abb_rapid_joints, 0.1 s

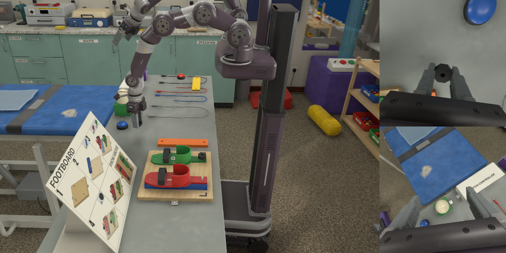R joints -22 23 39 60 -46 37 -104, 625 -60 1193, 59 -22 -78, -35 -94 0, 91. L joints 4 61 32 63 1 25 161, 499 218 872, -1 0 -100, -25 -97 1, 32. Torso joints 868. Base. Camera 136 1468 1571, 8 -87 -49, -100 -10 0
T_ROB_R: MoveAbsJ [-22.5,22.8,39.2,60.0,-45.8,36.7,-104.3], vmax, fine, tool0;
T_ROB_R: g_MoveTo 91.4;
T_ROB_L: MoveAbsJ [3.9,60.7,31.7,63.1,0.6,25.1,161.3], vmax, fine, tool0;
T_ROB_L: g_MoveTo 32.3;
Set_torso [868.5];
Set_base [0.0,0.0,0.0];

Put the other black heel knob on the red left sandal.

T_ROB_L: MoveAbsJ [10.9,51.3,37.4,73.1,0.1,19.3,162.2], vmax, fine, tool0;
T_ROB_L: g_MoveTo 22.4;
Set_base [0.1,0.0,0.0];
